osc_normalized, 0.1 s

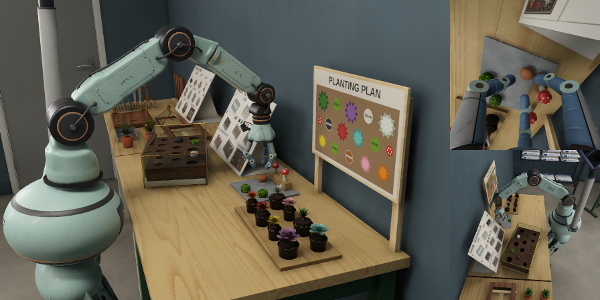R 602 89 79, -1 0 -100, 99 -11 -1, 38, tips 0 -27 146, 23 14 146, -24 13 146. Base. Camera 60 -1293 626, 27 91 -32, 95 -30 -4

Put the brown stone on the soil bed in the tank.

[0.000, 0.000, 0.000, 0.000, 0.000, 0.000, 0.46, 0.000, 0.000, 0.000, 0.000, 0.000, 0.000, 0.000, 0.000, 0.000, 0.000, 0.000, 0.000]
